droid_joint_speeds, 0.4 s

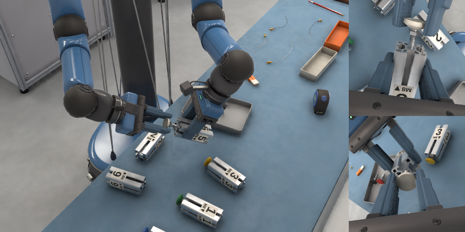R joints -6 30 70 60 -90 131, 610 33 164, 0 87 -50, 88 -24 -42, 29. L joints -1 31 78 32 -106 101, 610 91 137, 0 -50 -86, -100 0 0, 40. Torso joints 708. Camera 1245 -43 870, -68 11 -73, 16 99 0

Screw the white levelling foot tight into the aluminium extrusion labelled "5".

[0.00, -0.01, 0.02, -0.01, 0.00, 1.44, 0.71, 0.00, 0.00, 0.00, 0.00, 0.00, 0.00, 1.00, 0.000]
